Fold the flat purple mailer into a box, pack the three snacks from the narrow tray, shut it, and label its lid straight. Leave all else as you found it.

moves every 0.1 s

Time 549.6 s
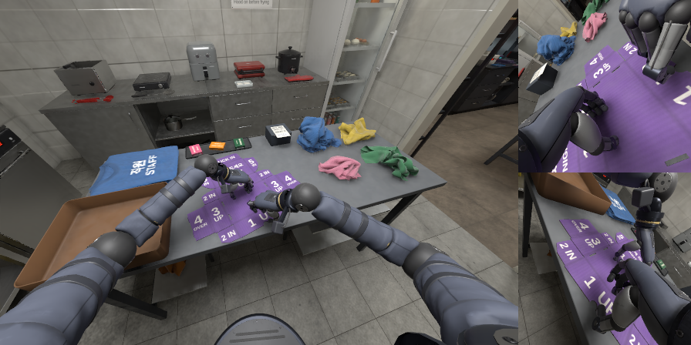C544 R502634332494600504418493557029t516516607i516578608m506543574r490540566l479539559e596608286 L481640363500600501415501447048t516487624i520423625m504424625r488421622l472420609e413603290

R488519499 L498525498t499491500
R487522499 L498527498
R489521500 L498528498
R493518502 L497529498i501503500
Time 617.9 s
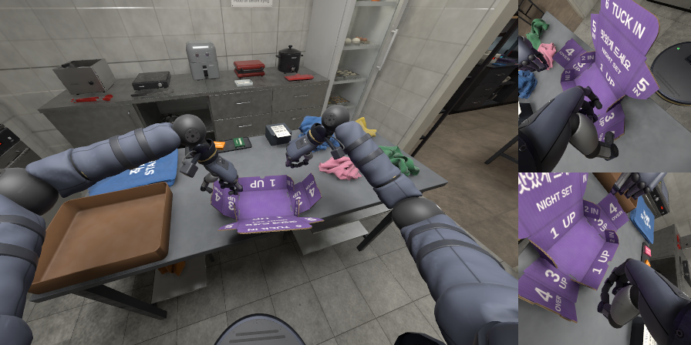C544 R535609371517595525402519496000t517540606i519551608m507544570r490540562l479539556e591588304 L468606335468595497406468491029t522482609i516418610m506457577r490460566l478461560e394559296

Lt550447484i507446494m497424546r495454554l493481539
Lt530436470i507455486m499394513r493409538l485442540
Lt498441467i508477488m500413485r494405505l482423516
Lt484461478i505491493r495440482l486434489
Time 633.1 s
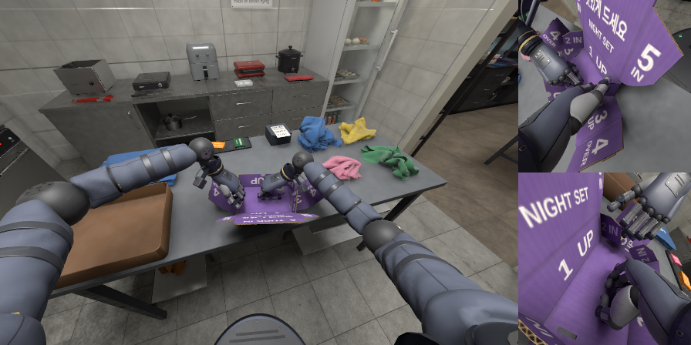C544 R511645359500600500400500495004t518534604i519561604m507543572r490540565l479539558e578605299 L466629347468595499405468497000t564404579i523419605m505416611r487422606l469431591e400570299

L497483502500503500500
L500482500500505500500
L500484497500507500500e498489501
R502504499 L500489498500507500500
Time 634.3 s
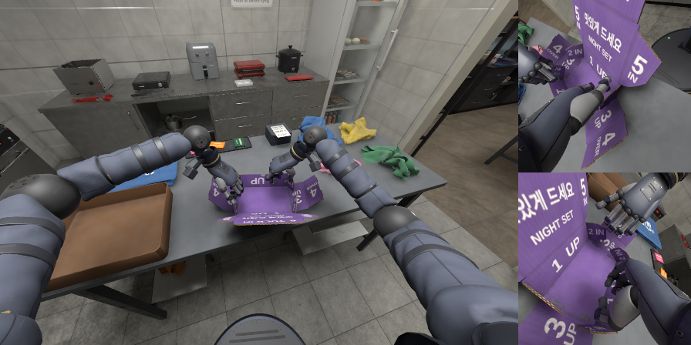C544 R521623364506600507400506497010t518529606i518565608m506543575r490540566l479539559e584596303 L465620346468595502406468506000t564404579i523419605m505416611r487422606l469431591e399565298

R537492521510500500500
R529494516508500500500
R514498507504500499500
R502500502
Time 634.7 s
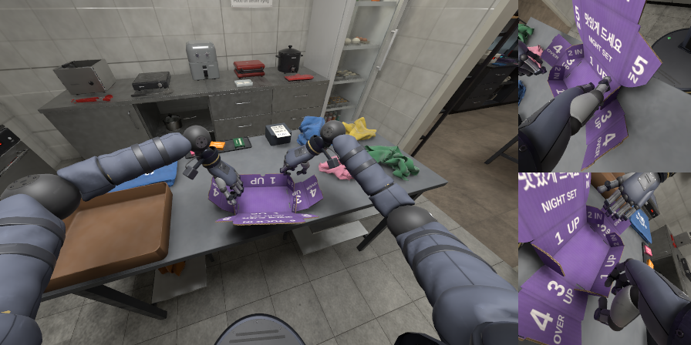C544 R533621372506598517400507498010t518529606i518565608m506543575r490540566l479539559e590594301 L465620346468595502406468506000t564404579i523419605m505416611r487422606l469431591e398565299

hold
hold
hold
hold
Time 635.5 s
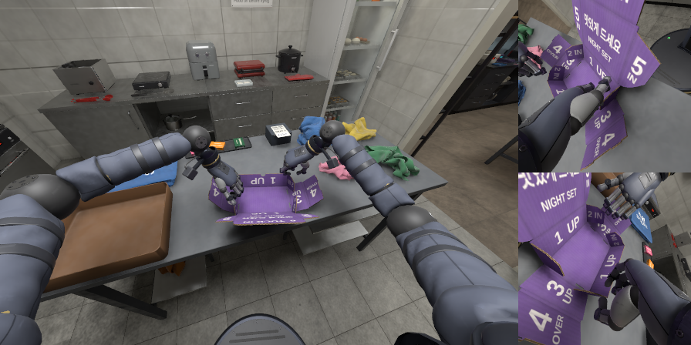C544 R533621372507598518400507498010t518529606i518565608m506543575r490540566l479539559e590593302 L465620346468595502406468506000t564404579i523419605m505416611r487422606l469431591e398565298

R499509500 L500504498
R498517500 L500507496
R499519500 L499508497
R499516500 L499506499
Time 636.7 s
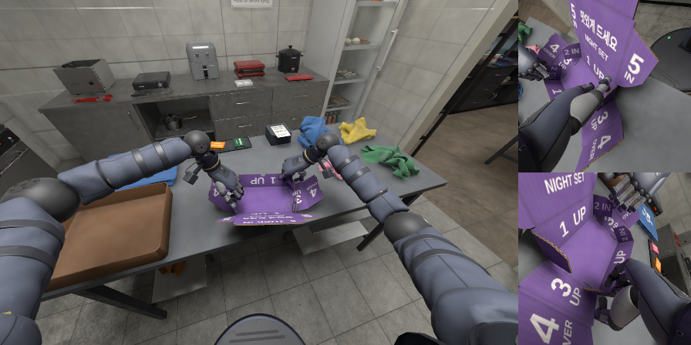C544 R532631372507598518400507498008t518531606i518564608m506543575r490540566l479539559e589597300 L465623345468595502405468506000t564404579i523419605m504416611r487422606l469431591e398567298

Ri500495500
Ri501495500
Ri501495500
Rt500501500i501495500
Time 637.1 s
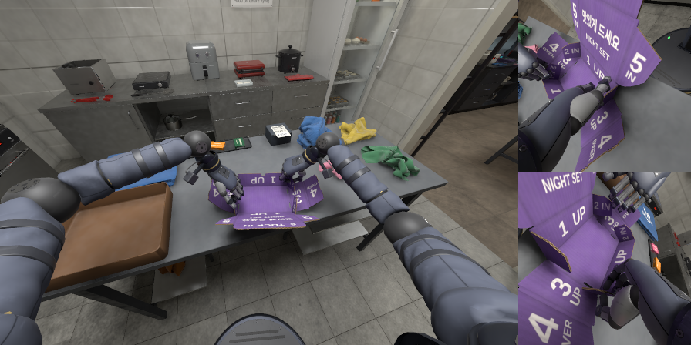C544 R532631372507598518400507498001t518534606i519558608m506543575r490540566l479539559e589597300 L465623345468595502405468506000t564404579i523419605m505415611r487422606l469431591e398567298

Rt500502500i500495500
Rt500503500i500495500
Rt500503500i500495499
Rt500501500i500499499 Lm500500501
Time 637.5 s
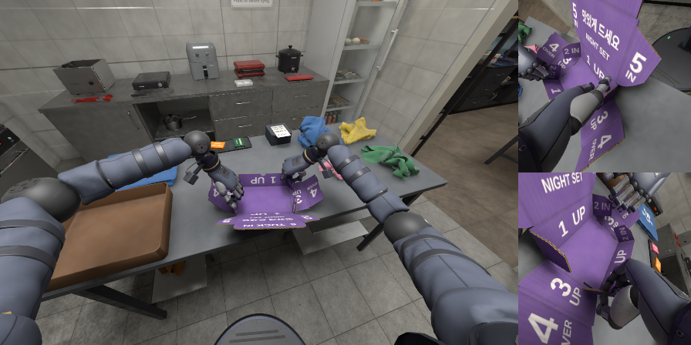C544 R532631372507598518400507498000t517536607i519554609m506543574r490540566l479539559e589597300 L465623345468595502406468506000t564404579i523419605m505415611r487422606l469431591e398567298

Rt501501498i501497497m500500499
Rt501504497i502494496m500500497r500500497l500500498 Lm500501500
Rt501507496i502492496
Rm500500497l501500497
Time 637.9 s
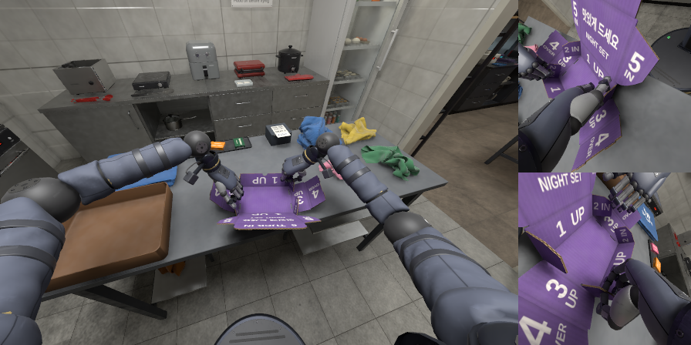C544 R532631372507598518400507498000t518537605i520552607m506543572r490540563l479539558e589597300 L465623345468595502406468506000t564404579i523419605m505415612r487422606l469431591e398567298

Rt500507497i500493497m500500497r500500497
Ri500493496m501500497l501501498
Rt500507497m501500497r500500497l500500498
Rm500500497r500500497l500500498
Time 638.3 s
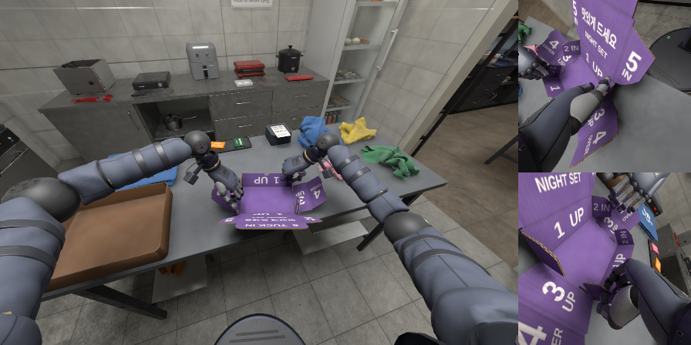C544 R532631372507598518400507498000t518538605i519552608m507543568r490540560l479540555e589597300 L465623345468595502406468506000t564404579i523419605m505416611r487422606l469431591e398567298

hold
R498500497i501492496m500500497r500501497l500501498
R495501494
R494502493
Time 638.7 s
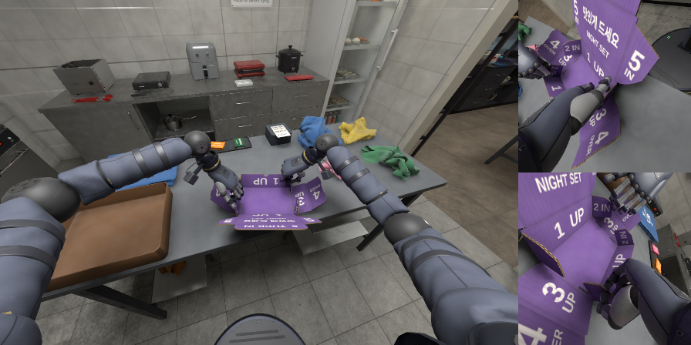C544 R531632370507598518400507498000t518538606i519552608m507543565r490541557l479541553e589598299 L465623345468595502406468506000t564404579i523419605m505416611r487422606l469431591e398567298

R494503493i502493495m500501498r499501499l500501498
R495504493
R497505493
R499507494i498492494m500501499r500501499 L500501500
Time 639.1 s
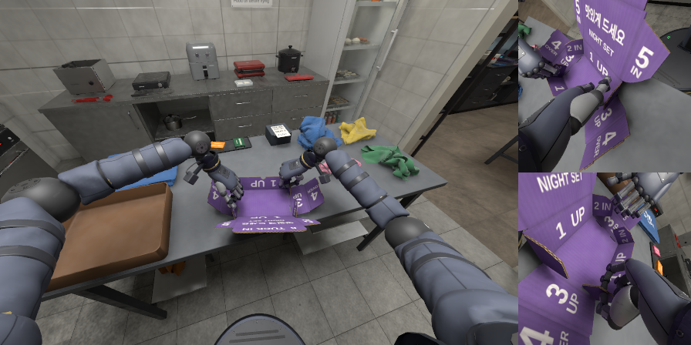C544 R529633367507598518400507498000t519537606i524552608m507544563r490542557l478541551e589600298 L465623345468595502406468506000t564404579i523419605m505416611r487422606l469431591e398567298

R500507495 L500503500
R500507497 L500504500
R499507499 L500504501
Rt502508497 L500504504
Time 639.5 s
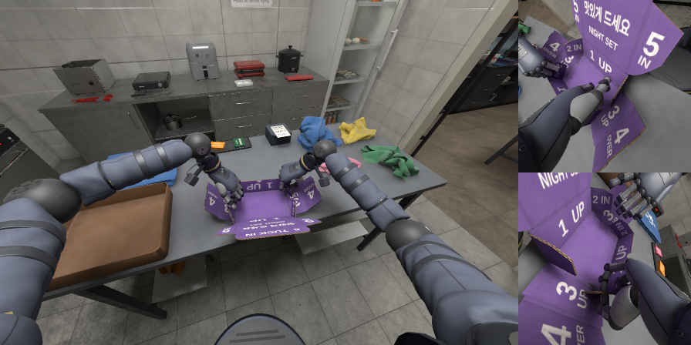C544 R529635366506598518400507498000t517537605i524550607m507545563r490542556l478541551e590601296 L465625345468595503406468506000t564404579i523419605m505416611r487422606l469431591e398567298

L500503507
L501503508
L501503508
Rt504508497 L500503508
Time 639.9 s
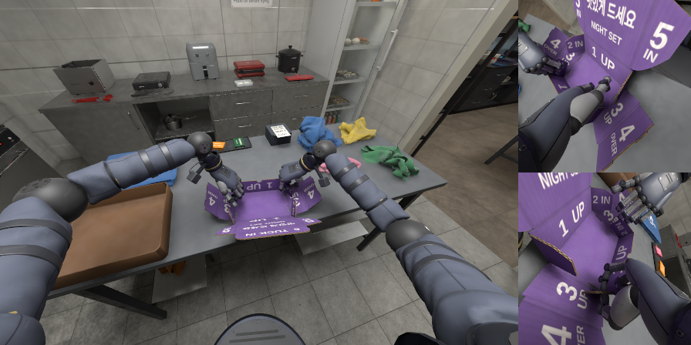C544 R529635366506598518400507498000t517537605i524550607m507545563r490542556l478541551e590601296 L465626348468595502406468506000t564404579i523419605m505416611r487422606l469431591e400568299

L500504509
L501505510
L500505510
L500507509
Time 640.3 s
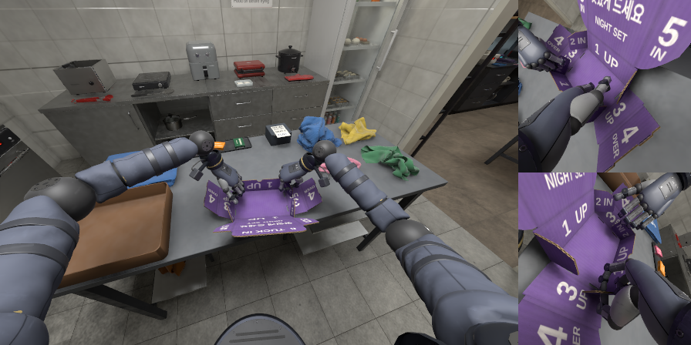C544 R529635366507598518400507498000t518537606i525550607m507545563r490542556l478541551e590601297 L465627352468595503405468506000t564404579i523419605m505416611r487423605l469431591e403569301

L500508509
R500501501 L499510508r500498501
L498511507
L498510505r499496503
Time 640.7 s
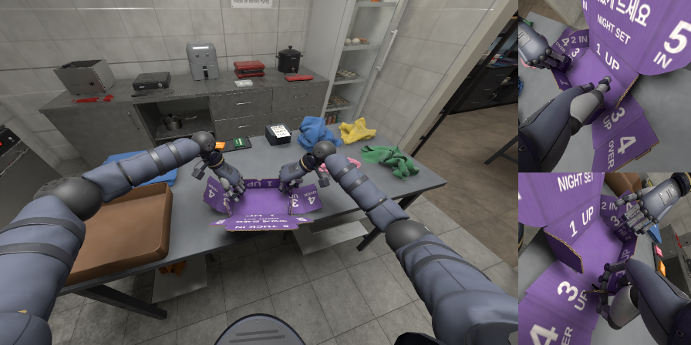C544 R529635367507598518400507498000t518537606i525550608m507545563r490542556l478541551e590601297 L466629356469595504405469506000t564404579i523419605m505417611r487425603l469431591e405570302

hold
Lm500499500
Lr499494504
L498506502498499502500
Lm500499500r499493505
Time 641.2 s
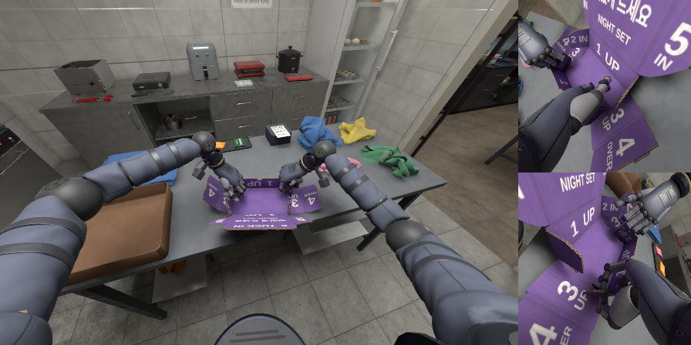C544 R529635367506598518400507498000t518537606i525551608m507545563r490542556l478541551e590601297 L466630356469595503405469506000t564404579i523419605m505416611r487425603l469431591e405570302

R500501502 Lr499492505
R500501503 Lr498491505
Lr498491505
Rt503509495i496493494 Lm500501500r498490505
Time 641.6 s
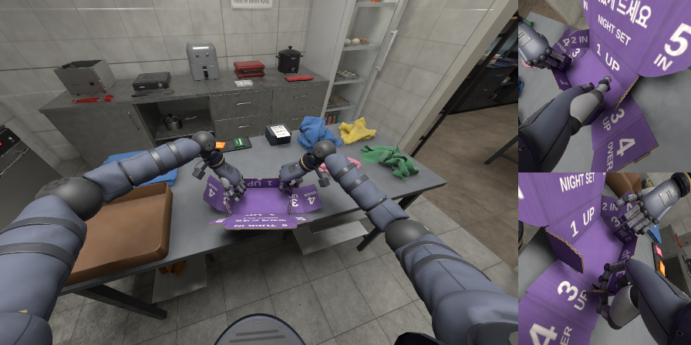C544 R529635367507598518400507498000t518537606i525551608m507545563r490542556l478541551e590601297 L466629356469595504405469506000t564404579i523419605m505415611r487423604l469431591e405570302

Lr498491506
L497508501r498491505
Rt503508495i498492495 Lr499491505
Lr499491505
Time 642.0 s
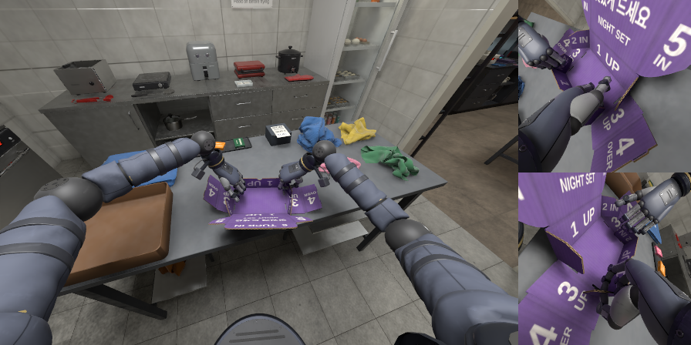C544 R529635367507598518400507497000t519537606i524551607m507545563r490542556l478541551e590601297 L466629356470595504405470506000t564404579i523419605m505416611r486422605l469431591e405570302

Lr499491505
hold
R499501501 Lr499490505
R498499500499501500500
R495498500
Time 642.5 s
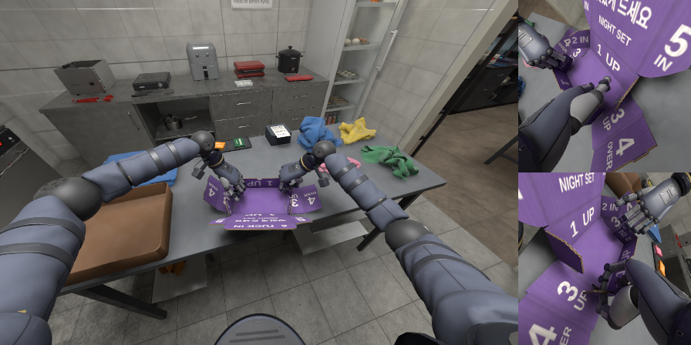C544 R529635367507598518400507498000t519537606i525550607m507545563r490542556l478541551e590601297 L466629356470595504405470506000t564404579i523419605m505416611r487422606l469431591e405570302

R491499499500501500500
R488500499
R487501501
R485500503 Lr499492503
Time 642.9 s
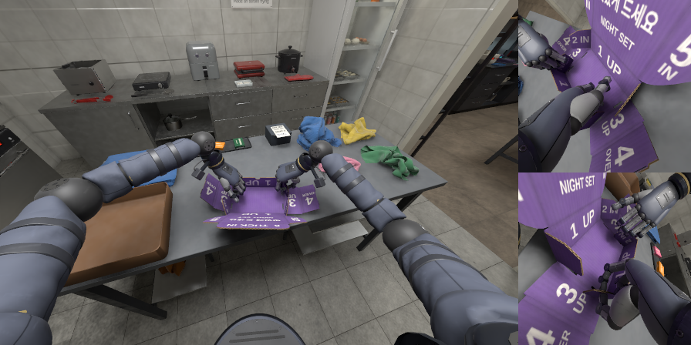C544 R525635366506598518400507499000t519537606i524550607m507545563r490542556l478541551e588601297 L465630356469595503405469506000t564404579i523419605m505416611r486415610l469431591e405571302

R486500504 Lr501502498
R492500502 Lr501508496
R500500498 Lr501508496
R507500497
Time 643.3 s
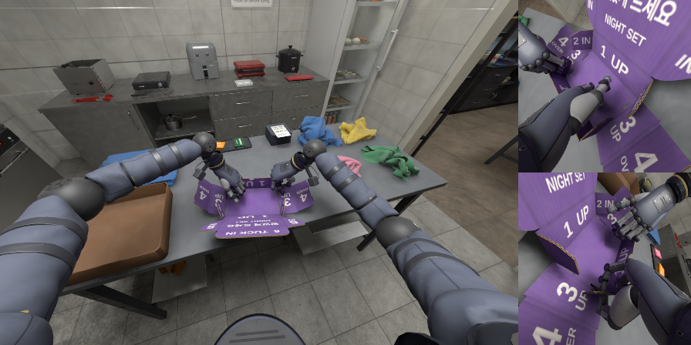C544 R521634366507598517400507499000t518537606i524550607m507545563r490542556l478541551e585601298 L466631355468595502406468506000t564404579i523419605m505416611r487420607l469431591e406571302

R511501498
R511502499
R509503499
R506504499
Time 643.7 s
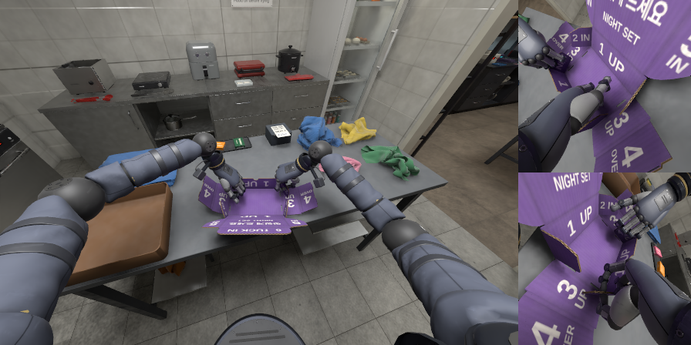C544 R526635366506598517400507499000t518537606i524550607m507545563r490542556l478541551e588601297 L465631355468595502406468506000t564404579i523419605m505416611r487421606l469431591e406571302

R503504500
R501504500
hold
hold
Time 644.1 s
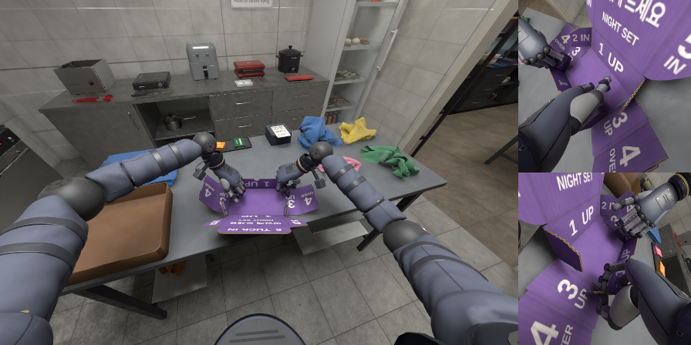C544 R526636366506598518400507499000t518537606i524550607m507545563r490542556l478541551e589602297 L465631356468595502406468506000t564404579i523419605m505416611r487421606l469431591e406571302

L500490501
L499481500
R501503501 L497479497500500499500
L493482492500500497500e484490493
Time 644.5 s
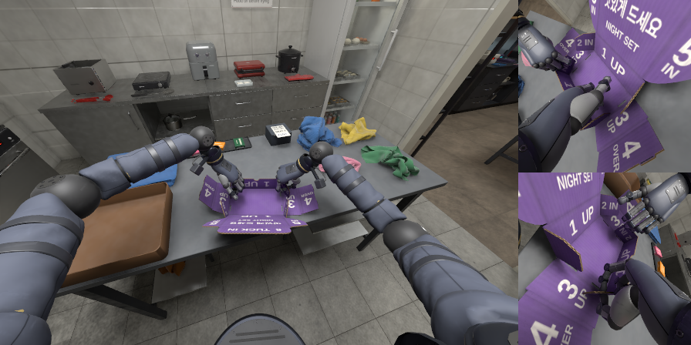C544 R526636366506598518400506499000t518537606i524550607m507545563r490542556l478541551e589602297 L465625355468595502405468506000t564404579i523419605m505416611r487421606l469431591e404568302

L486489486500501495500
L481495481499501493500
L480499479498501492500
L482500481499501492500
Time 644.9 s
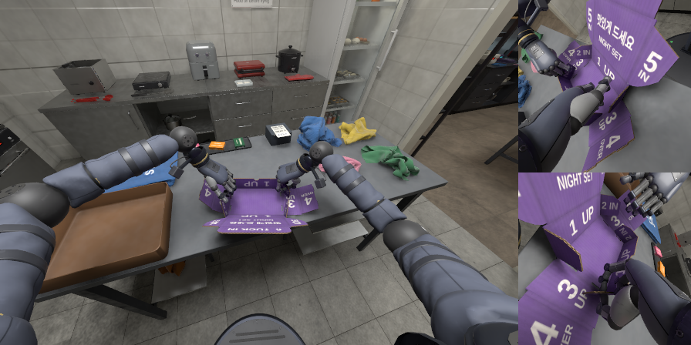C544 R526635366506598518400507499000t518537606i524550607m507545563r490542556l478541551e589602297 L458621347478597502403478508000t564404579i523419605m505416611r487421606l469431591e393568294

L488506487499500495500
L494511494499500498500
L499509499
L501504500500500500500
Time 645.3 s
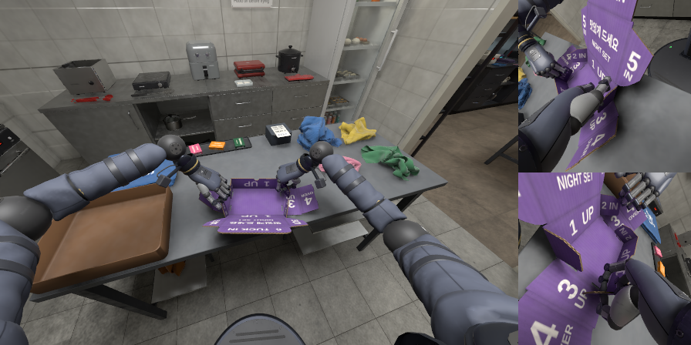C544 R526635366506598518400507499000t518537606i524550607m507545563r490542556l478541551e589602297 L455624343483598501402483508000t564404579i523419605m505416611r487421606l469431591e388570289

hold
hold
L500500501
hold
L500500502
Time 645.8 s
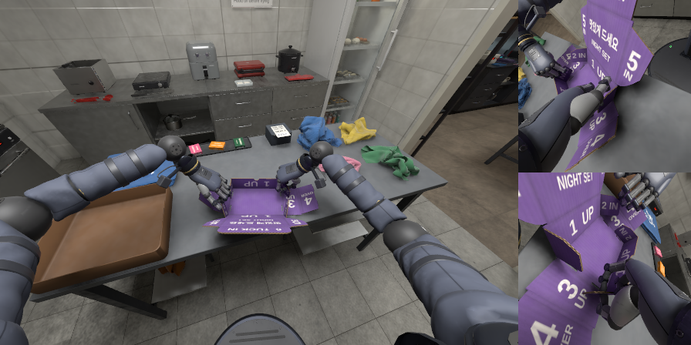C544 R526635366506598518400507499000t518537606i524550607m507545563r490542556l478541551e589602297 L455624343483598501402483508000t564404579i523419605m505416611r487421606l469431591e388570289

hold
hold
hold
L500500500507500500500
L499500500514500500500
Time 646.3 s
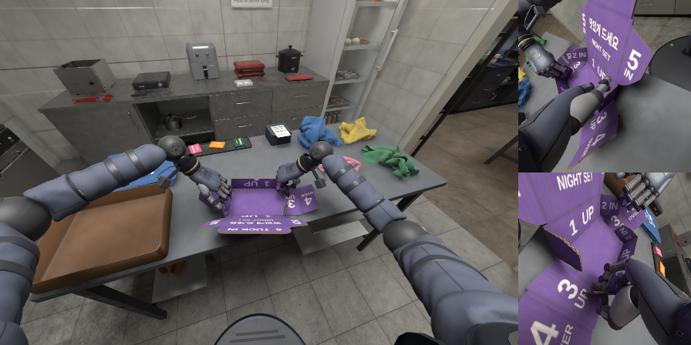C544 R526635366506598518400506499000t518537606i524550607m507545563r490542556l478541551e589602296 L455624343483598506402482507000t564404579i523419605m505416611r487421606l469431591e387570288

L499499499517500500500
L499499499517500500500
L500500500516501500500
L500501500515501500500
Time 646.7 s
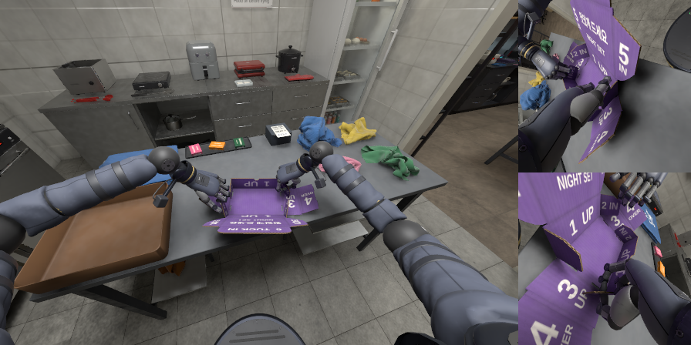C544 R526635366506598518400507499000t518537606i524550607m507545563r490542556l478541551e589602297 L454624344482594530402481503000t564404579i523419605m505416611r487421606l469431591e381570281

L500503500509500500500
L500505500503500499500e497499496
L500506500
L500505501
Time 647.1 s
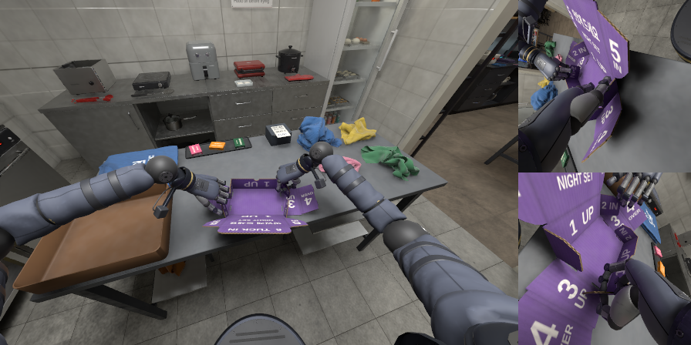C544 R526636366506598518400507499000t518537606i524550607m507545563r490542556l478541551e589602296 L454626344483591539402481501000t564404579i523420604m505416611r487421606l469431591e379571279

L501504503497500501500
L503504507494500502500
L504504510493499503500i501499501
L504504510492499503500i501498502
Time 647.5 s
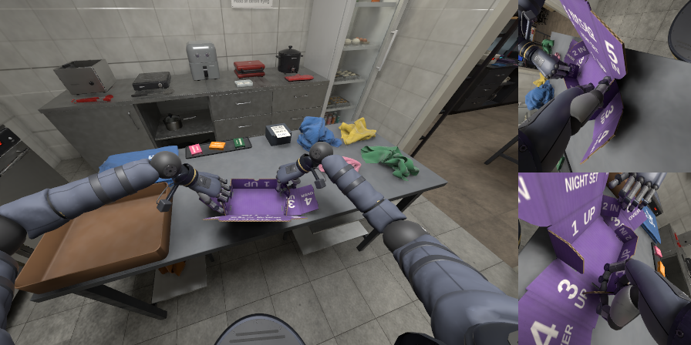C544 R526636366506598518400507499000t518537606i524550607m507545563r490542556l478541551e589602297 L455626347482593533402480502000t564404579i523421604m505416611r487421606l469431591e382571283

L504505510492500503500
L504505509492500503500
L503505505494500502500i501497501
L501504502i501497501
